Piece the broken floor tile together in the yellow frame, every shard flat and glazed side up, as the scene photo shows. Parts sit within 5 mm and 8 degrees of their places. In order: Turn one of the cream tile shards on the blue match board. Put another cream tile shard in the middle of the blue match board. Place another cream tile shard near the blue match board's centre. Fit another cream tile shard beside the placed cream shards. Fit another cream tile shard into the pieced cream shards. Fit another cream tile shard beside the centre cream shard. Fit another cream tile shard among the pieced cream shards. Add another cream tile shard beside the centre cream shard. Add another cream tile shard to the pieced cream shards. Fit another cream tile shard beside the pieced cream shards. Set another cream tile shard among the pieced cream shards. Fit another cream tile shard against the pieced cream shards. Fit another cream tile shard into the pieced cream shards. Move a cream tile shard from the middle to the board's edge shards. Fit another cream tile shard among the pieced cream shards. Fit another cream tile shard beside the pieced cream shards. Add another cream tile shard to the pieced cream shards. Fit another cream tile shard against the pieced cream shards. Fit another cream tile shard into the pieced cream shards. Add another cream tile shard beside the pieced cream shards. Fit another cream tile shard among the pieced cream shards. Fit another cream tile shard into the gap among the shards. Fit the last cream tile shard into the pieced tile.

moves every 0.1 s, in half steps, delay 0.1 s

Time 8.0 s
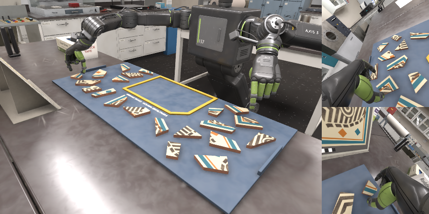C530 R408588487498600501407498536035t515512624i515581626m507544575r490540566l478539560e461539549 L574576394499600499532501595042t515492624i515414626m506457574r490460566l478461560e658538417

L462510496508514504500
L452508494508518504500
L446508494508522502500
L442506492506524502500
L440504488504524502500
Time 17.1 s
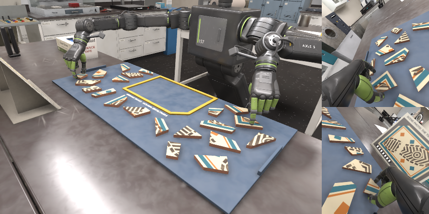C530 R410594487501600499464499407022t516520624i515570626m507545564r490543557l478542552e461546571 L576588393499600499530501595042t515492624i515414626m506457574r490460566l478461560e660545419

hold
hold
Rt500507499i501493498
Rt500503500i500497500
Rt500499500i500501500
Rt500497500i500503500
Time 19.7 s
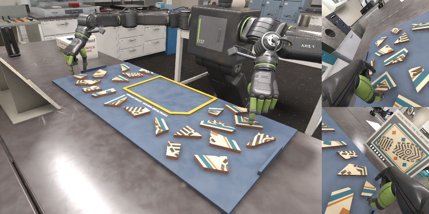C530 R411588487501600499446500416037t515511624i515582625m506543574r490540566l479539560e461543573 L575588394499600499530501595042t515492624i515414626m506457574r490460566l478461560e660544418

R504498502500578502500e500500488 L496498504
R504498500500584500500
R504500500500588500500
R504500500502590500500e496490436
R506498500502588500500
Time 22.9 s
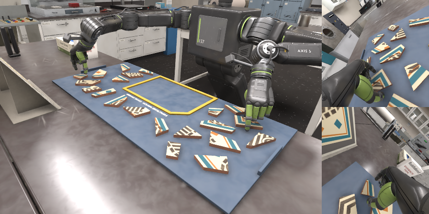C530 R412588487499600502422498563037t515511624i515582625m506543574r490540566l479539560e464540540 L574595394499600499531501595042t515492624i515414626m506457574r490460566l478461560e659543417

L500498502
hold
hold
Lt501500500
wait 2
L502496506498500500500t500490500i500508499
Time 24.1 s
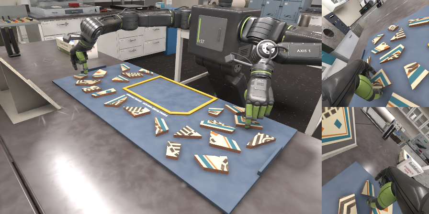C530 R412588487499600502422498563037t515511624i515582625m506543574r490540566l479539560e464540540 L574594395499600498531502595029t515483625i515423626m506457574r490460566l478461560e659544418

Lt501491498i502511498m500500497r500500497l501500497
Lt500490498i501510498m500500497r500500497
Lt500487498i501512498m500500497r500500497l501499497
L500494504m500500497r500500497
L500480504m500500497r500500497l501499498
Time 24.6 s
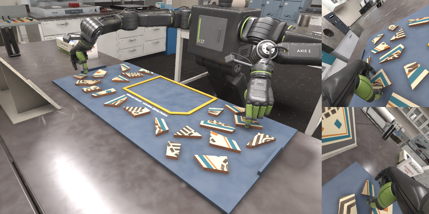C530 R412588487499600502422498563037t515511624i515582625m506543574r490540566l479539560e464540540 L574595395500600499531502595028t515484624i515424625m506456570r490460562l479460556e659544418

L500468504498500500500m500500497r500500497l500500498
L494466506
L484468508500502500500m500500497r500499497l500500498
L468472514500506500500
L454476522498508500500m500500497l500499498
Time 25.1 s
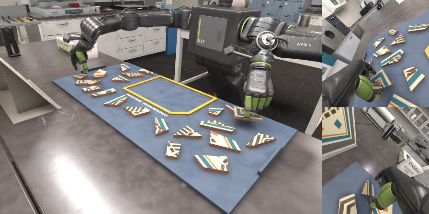C530 R412588487499600502422498563037t515511624i515582625m506543574r490540566l479539560e464540540 L571587396499600498532502595028t515484624i515424625m506456566r490459558l479460553e657542416

L438482530498508500500
L422484537498512500500m500499498r499499499l500499499
L406486545498514500500e390434457
L396490551498516502500e376436465
L390492555496518502500m500499500r500498499l500499500e368446475
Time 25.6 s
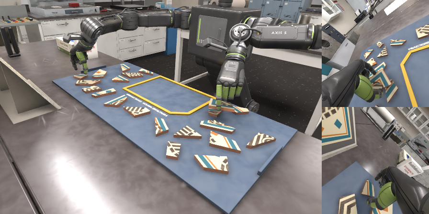C530 R412588487499600502422498563037t515511624i515582625m506543574r490540566l479539560e464540540 L550584405499600497542503591029t515484624i515424625m506455563r490458556l478459551e637528405

L390496559498518502500e366458487
L394496563498518502500e370468499
L400496565498518504500e380476509
L404496567498520504500e388484517
L406498567498520502500e394490523
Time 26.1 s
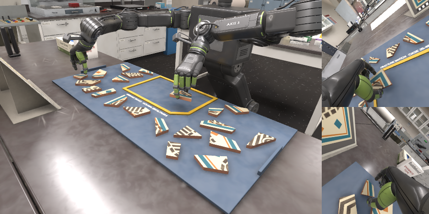C530 R412588487499600502422498563037t515511624i515582625m506543574r490540566l479539560e464540541 L523583420497600495556505583029t515484624i515424625m506455563r490457556l478458551e601517403

L410498569498518502500e398494529
L413498573498518504500e404498535
L417498573498518504500e412500539
L424500571498518504500e420506541
L436504564498516504500e432508540
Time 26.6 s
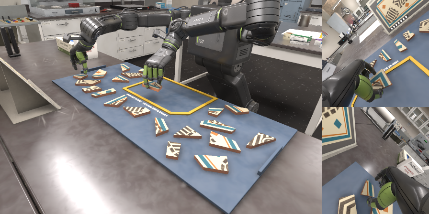C530 R412588487499600502422498563037t515511624i515582625m506543574r490540566l479539560e463540541 L495584442494600494571508570029t515484624i515424625m506455563r490457556l478458551e573515412

L446508556500512502500
L458510544500510502500
L468514534500508502500
L480516522500506502500
L490516514500504502500
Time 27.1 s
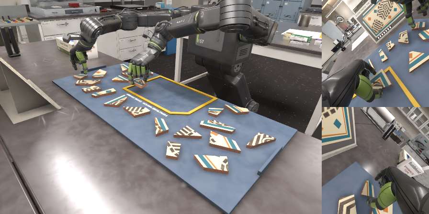C530 R412588487499600502422498563037t515511624i515582625m506543574r490540566l479539560e463540541 L481587455493600494577509563029t515484624i515424625m506455563r490457556l478458551e558518421

L498510506t502487499
hold
hold
hold
hold
L506496498
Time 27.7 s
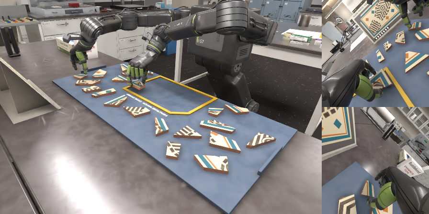C530 R412588487499600502422498563037t515511624i515582625m506543574r490540566l479539560e463540541 L480590456492600494578510562029t516483625i515424625m506455563r490457556l478458551e556520422

hold
L504496498
hold
hold
R502506498 L502502498502502498500
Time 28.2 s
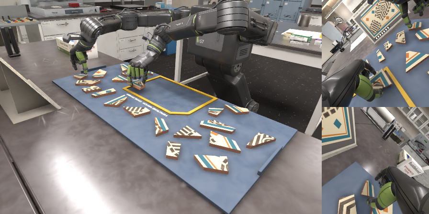C530 R412588487499600502422498563037t515511624i515582625m506543574r490540566l479539560e463540541 L481589456492600494578510562029t516483625i515424625m506455563r490457556l478458551e556520422

R502516496 L500508496506502496500
R504522496 L500512496
R504522498500502500500 L502514498e498506500
R502516500 L502512500t500488498e496506502
R502508500 L502506502e498506500
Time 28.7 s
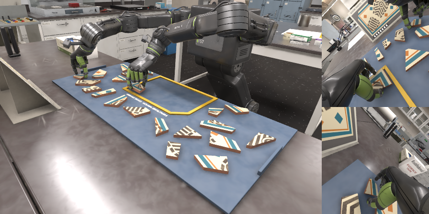C530 R412593487500600502423498564037t515511624i515582625m506543574r490540566l479539560e464543540 L480593455494600497579507561029t516483625i515424625m506455563r490457556l478458551e556522421

L500502502e496506502
L498500500e496500504
Le498500502
hold
hold
hold
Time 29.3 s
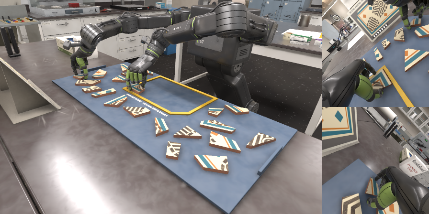C530 R412594487499600502423498564037t515511624i515582625m506543574r490540566l479539560e464543539 L480594455494600497579507561029t515483625i515424625m506455563r490457556l478458551e556522422

hold
R504496500
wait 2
Rt500507500i500494500 Lt500491499i500509499
Rt500513500i500488500 Lt500497500i500503500
R504496500t500512500i500488500 Lt500501500i500499500
Rt500510500i500489500 Lt500503500i501497500
Rt501501499i501498499 Lt500505500i500495500
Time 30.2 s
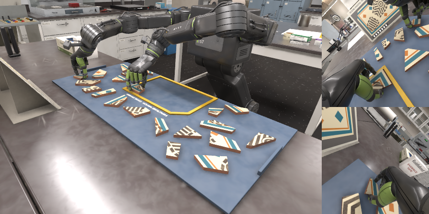C530 R412594487499600502423498564024t515520625i515574626m506543574r490540566l479539560e464543539 L480594455494600497579507561031t515485625i515423625m506455563r490457556l478458551e556522422

R504498500t501504499i501494499m500500497r500500497l500500497 Lm500500501
Lt500502500i500498500m500501505r500500503l500500503
Rt500508499i500492499m500500497r500500497 Lm500501506r500502506l501502505
Rm500500497r500500497l501501498 Lm500500506r500503507l501503506
Rm500500497l501501498 Lm500500506r500501504l500501503
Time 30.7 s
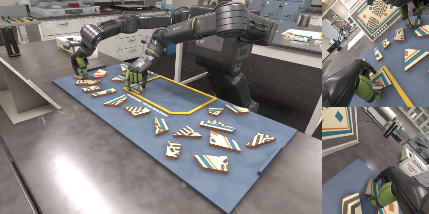C530 R412594486499600502423498564024t515520624i515573625m506543571r490540562l479539557e464543539 L480594455494600497579507561037t515489625i515419625m506456568r490458560l478459555e556522422

Rm500500497r500500497l501501498 L502498500m500501505r500500502l500500502
R504494500m500500497r500501497l500500498 L498498498r500500502l500500502
R502490500 L494498496l501501502
R502484500m500501498l500501498 L496498496m500500501r500500502
R504478502 Lr500501501
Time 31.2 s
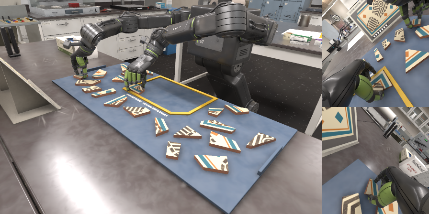C530 R412593486499600502423498564024t515520624i515573625m506544566r490541558l479540553e464543539 L478594455494600497579507561036t515489625i515419625m506457574r490459565l478461559e555522422

R504474502m500501499r500501499 Lr500501501
R502474500 L502496500t500499500
R504478500 L504488500
R504484500 L506478502
R502488500 L506470502
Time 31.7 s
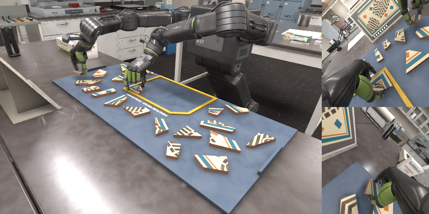C530 R412588486500600502423498564024t515520624i515573625m506545565r490542557l479541552e464541539 L479592454494600497579507561036t515489625i515419625m506457574r490460566l479461559e555522422

R502490500 L504468500
L504480500
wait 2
L502498500
R504496500500498500500 L504494500i500501500
R510492496500496500500 L510482498500506500500t500495500i500505500m500500499r500500499l500500499
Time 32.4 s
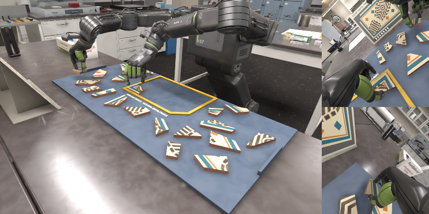C530 R412586486499600502423498564024t515520624i515573625m506545565r490542557l479541552e464540539 L479588455494600497579507561036t515489625i515419625m506457574r490460566l479461559e557519422

R518488492500492500500 L520472492500512500500t500501500i500501500m500499500r500499500l500500501
R530488484500482502500 L534470486500522500500t500500499i500499500m500500501r500500501l500500501e546480470
R540488476500474502500 L550474478500532498500t500501500m500500501r500500501
R554490468500466502500 L568480470502544498500
R564492460500458502500 L582484465502554498500
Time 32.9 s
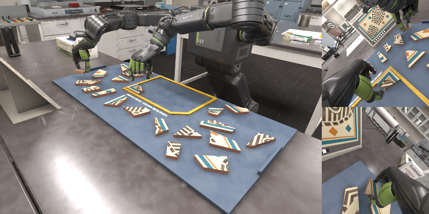C530 R416585484499600502417498555024t515520624i515573625m506545565r490542557l479541552e463539542 L484582452494600497586507550035t515488624i515420625m506456575r490460566l478461560e567516415

R574494455500452500500e498492508 L590490463500562498500e630510447
R578494451500448500500 L594496461500564496500e632504463
R576494453500448502500 L590498463502562496500e626508475
R572496456498450502500 L580498467502558496500
R572498456498450500500 L576498469500556498500
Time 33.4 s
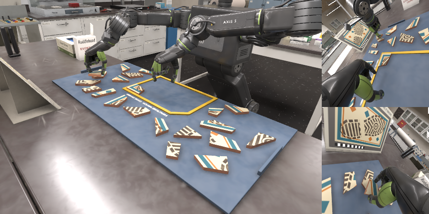C530 R437583470496600501401496510024t515520624i515573625m506545565r490542557l479541552e463538544 L509579441494600501600506493035t515487625i515419625m506456575r490460566l478461560e602517403

R572498454500448500500 L578498469500556498500e588554493
R576498453498448500500 L582500467502558496500e576564497
R582498451498444500500 L588500465502564496500e562560502
R590498445498438500500t499508499 L598498461502570498500e558544508
R598498439498432500500e506502476 L608498457500576498500
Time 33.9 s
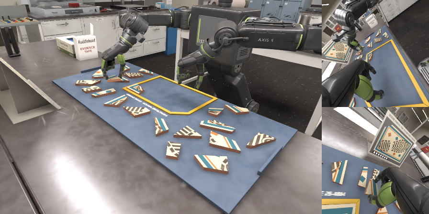C530 R458583456496600498409495460024t515520624i515573625m506545565r490542557l479541552e463539542 L532579431496600502582505442035t515487625i515419625m506456575r490460566l478461560e625531401

R602496437496428500500e508502470 L612498455500580498500
R602498437496428500500e510504466 L608502455500578496500
R600502439496430500500e516508458 L598508461500570496500
R600498437496428500500e520506452 L586510465500562496500
R596500439496432498500 L568516470500550496500
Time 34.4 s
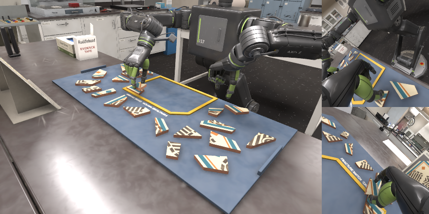C530 R486583438498600494453493412024t513520624i515573625m506545565r490542557l479541552e466540533 L561580419497600504525504403035t515487625i515419625m506456575r490460566l478461560e637536405

R588502445498438498500 L552522478498538496500
R576506453498444498500 L536528488498526496500
R566508458496452498500 L522528494500516498500
R552510468496464498500 L510516498500508498500
R540512476498472498500 L502504502
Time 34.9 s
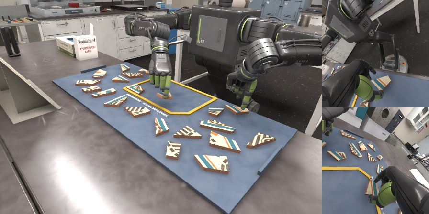C530 R509585422503600492509492401024t513520624i515573625m506545565r490542557l479541552e474543520 L574587413499600504493504400035t515487625i515419625m506456575r490460566l478461560e639538405

R526516484498482500500
R514516492498490500500
R506508500t502508499
R502500502500498500500
hold
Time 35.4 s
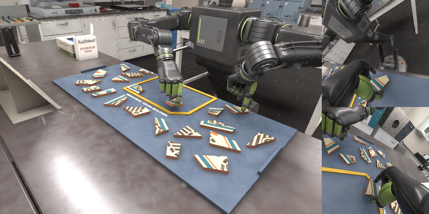C530 R516589418505600492524491403024t514520624i515573625m506545565r490542557l479541552e477547515 L574588413500600504492504400035t515487625i515419625m506456575r490460566l478461560e639538405

hold
hold
R500498504
R498498506 L498498504
L498498506
hold
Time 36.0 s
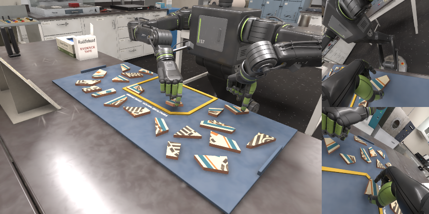C530 R515589418504600492525491404024t515520625i515573625m506545565r490542557l479541552e477547515 L574588413500600504492504400035t515487625i515419625m506456575r490460566l478461560e639538405

hold
R500498502
R496500496502502500500 L500508504498498500500
R494502492 L498518504
R496502494502502500500 L500520502
R500504500 L500520502500498502500
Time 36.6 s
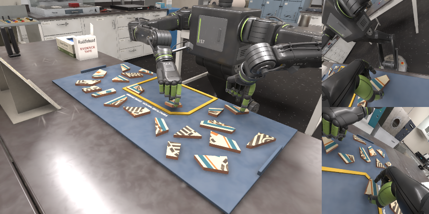C530 R515590417504600493524492403024t515520625i515573625m506545565r490542557l479541552e478547514 L574590414500600503493503400035t515487625i515419625m506456575r490460566l478461560e639538405

R500508504500500500500e502496496 L500516504
R500510504e500502502 L500508504
R500510504e502506498 L500502504
R500508502t500508499
R500502500
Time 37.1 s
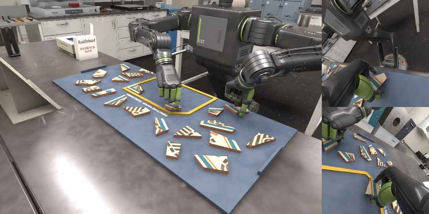C530 R515593417505600494524493403024t515520625i515573625m506545565r490542557l479541552e478548514 L574594414499600503494503400035t515487625i515419625m506456575r490460566l478461560e639539405

R500500500
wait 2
R500496502
hold
Rt500506499i501494499 Lt500494500i500506500
Rt500502500i500498500 Lt500488500i500512500
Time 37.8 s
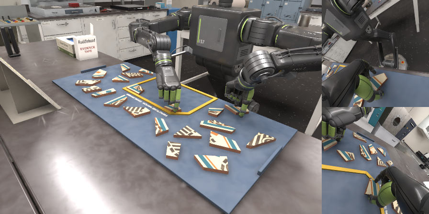C530 R514593416505600494524493403024t514520625i515573625m506545565r490542557l479541552e479548513 L574594414499600503494503400035t515487625i515419625m506456575r490460566l478461560e639539405

Rt500499500i500501500 Lt500488500i500512500
Rt500497500i500503500 Lt500488500i500511500
Rt500495500i500505500 Lt500498499i500503499m500500499r500500499l500500499
Rm500500501r500500501l500500501 Lt500495498i501506498m500500497r500500497l501500497
Rm500499505r500500503l500498503
